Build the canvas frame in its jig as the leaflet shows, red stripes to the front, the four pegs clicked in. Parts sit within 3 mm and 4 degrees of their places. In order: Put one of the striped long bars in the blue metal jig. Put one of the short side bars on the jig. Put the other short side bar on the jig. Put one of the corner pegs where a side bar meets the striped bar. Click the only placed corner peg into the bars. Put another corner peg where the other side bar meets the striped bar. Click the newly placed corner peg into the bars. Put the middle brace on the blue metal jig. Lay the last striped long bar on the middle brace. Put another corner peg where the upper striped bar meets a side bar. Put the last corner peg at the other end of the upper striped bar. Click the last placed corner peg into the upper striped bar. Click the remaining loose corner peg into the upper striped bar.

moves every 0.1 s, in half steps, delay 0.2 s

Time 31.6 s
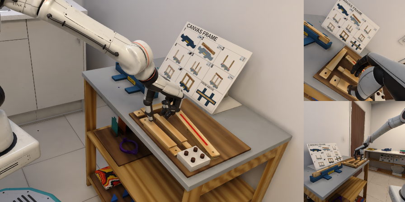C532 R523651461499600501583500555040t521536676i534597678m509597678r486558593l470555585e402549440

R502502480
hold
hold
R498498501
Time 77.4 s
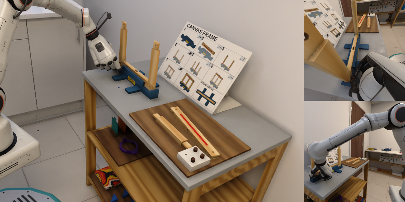C532 R472662584536576554544537418003t523549654i526582657m509564589r485562579l468560572e395560488

Rt500498500i499505500m500499508r500499506l501499505
Rt501499501m500499508r500498505l501497508
Rm500500509r501496506l501499505
R499498496i500499500m500499507r501496506l500500504
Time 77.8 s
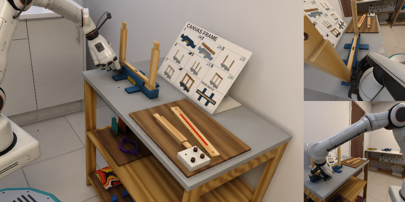C532 R472662584536576554544537418008t523546654i525587657m509563595r485560584l469558576e395560488

R498498497i500499500m500499505l501500502
R493498495m500500503r500500503l501500502
R490498490m500500503r500500503l501500502
R488498489502500493500t500502499i500498499r500501503l501499503
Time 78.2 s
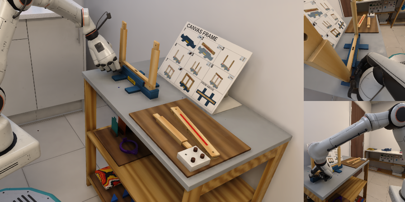C532 R471662584536576554544537418007t524546655i525587657m509561603r486556590l469557581e395560487

R488500492504502482500t501505498i501495498m500500498r500501500l501499501
R489502493506502472500t500505500i501495500m499501500r500501501l500499502
R491502495506502469500
R493500495506502469500t499502501i500497501
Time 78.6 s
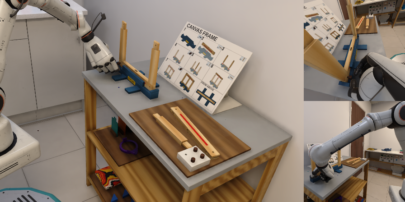C532 R469662583545570555548533419001t525550654i526584656m509561604r486557592l470556584e392559486

R498502497506502469500t500502500i500495500m500500501
R503502500505500478500t500503500i500495500
R508498504504500489500t500504500i500495500
R511496504t500504500i501495500
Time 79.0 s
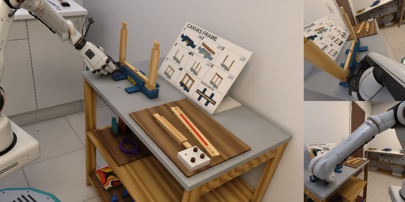C532 R470661583558557558554526420000t524552655i526579657m509562605r486557593l469556585e390560489

R512498506t500500499i500498499
R512498506t501507496i501492495m500500498r500500498l501500497
R513496507500500500500t503516491i503485491m500500495r500500496l501500496
Rt504523487i505479487r500500496
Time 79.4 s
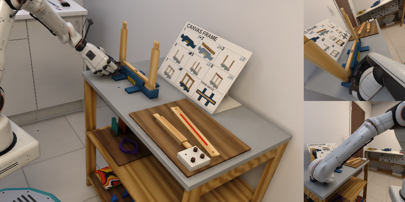C532 R471662584559556558554526420000t524554654i526577656m509562605r486557593l470556584e390561490

R511494507m500500495r500500496l501501496
R511494507m500500496r500500496
Rm500500496r500500496l501501497
Rm500500496r499501496l500501497
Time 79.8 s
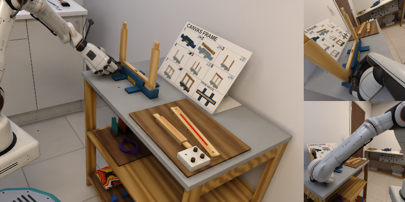C532 R472662584560556558554526420000t523554655i526577656m509562598r486557588l470557579e391561491

Rm500500496r499501496l500501497
Rm500500496r499501496l500501497
R507494502t502512494i502489495m500500499r500500499l500500499
R500494497t501500500i500499500m500500503r500500502l501499502
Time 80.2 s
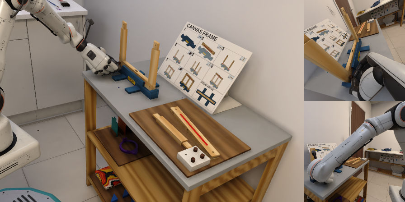C532 R472662584560556558554526420000t523554655i526577656m509562593r486558583l470558575e391561491

R492496493t500499500i500501500m500500503l501500502
R484496487t500498500i500502500r500500502l501500502
R483496485t500497500i500503500
Rt500496500i499505500m500500502r500500502l500499501
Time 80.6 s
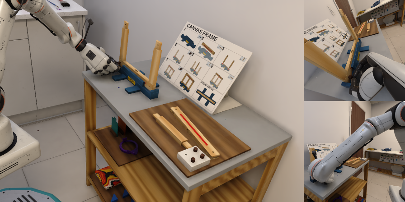C532 R470661583560556558554526420000t524553655i526578656m509562595r486558585l470558577e390560490

Rt501494499i499508500m500499504r500500503l501498504
Rt501495500m500498505r500498504l501498504
Ri499504501m500499505r500499504l501498504
Rt500499500r500500503l500500503
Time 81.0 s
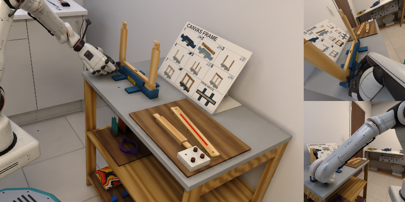C532 R469661582559556558554526420005t524547654i525586656m509561599r486557588l470556580e389560489

Rm500501503r500500503l500500502
Rr500501502l500500502
Rm499501502r500501502
Rm499501502
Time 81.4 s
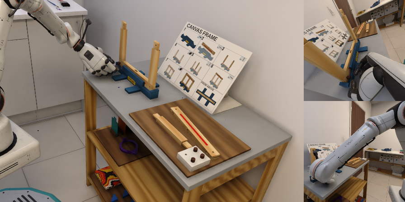C532 R469661582559556558554526420007t524546654i525587657m509561603r486557593l470555584e389560489

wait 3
Rt500501500i500498499
Rt501505499i501495498m500501499r499500498l500501499
R500498500t500505500i501495500m500501501r499500500l500501500
Ri501495500
Ri500496501l501500501
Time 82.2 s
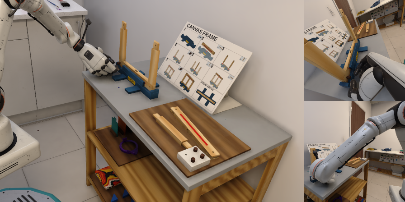C532 R469661582559556558554526420005t524547654i525586656m509561604r486557593l470555584e389560489

R500498497t500502500i500495500
R506498501t500503500i500495500
R511498504t500503500i501494499
R515498506t500504500i501495500
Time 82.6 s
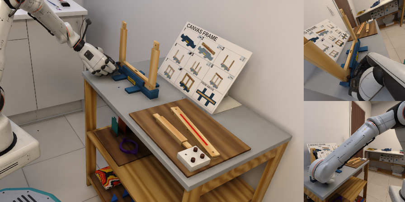C532 R469661583559556558554526420000t524552654i526580657m509562605r486557593l470556585e390560489

R515498506t500504500i500496500
R515496509t500504500
R516496510t500504500
Rt501506497i501494497m500500499r500500499l500500499
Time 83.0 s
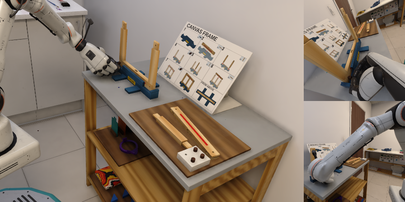C532 R471662584559556558554526420000t524556655i527575656m509562605r486557593l470556585e390561490

R509496505t503514492i503486493m500500496r500500496l500500496
Rt504522486i505479486m500500495l501500496
Ri505479487m500500495r500500496l501501496
Ri504480488m500500496r500501496l501501496
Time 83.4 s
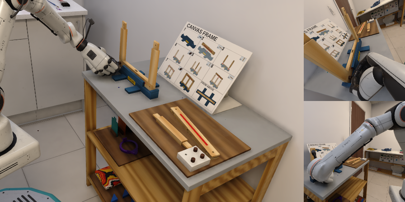C532 R472662584559556558554526420000t524559654i527574655m509562604r486557592l470556583e391562491

Rm500500496r500501496
Rt504519489i504481489m500500496r500501496l501501497
R499494498t503515492i503485492m500500496r500501496l500501497
R490494490t502512494i502488495m500500496r500501496l500501497
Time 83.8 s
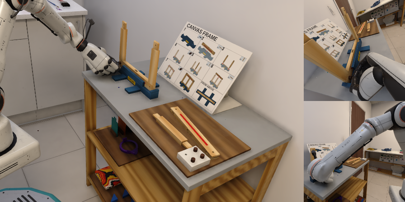C532 R472662584560556558554526420000t524559653i527573654m509562597r486558586l470557578e391562491

R491494476496496501500t502510495i502490496m500500496r500501496l500501497
R500492464490494500500t502509495i502491496
R516490446481492502500t501504497i500497497m500500501r500500501l501499501
R530488428475488504500t500494500i499507500m500500508r500499506l500499502
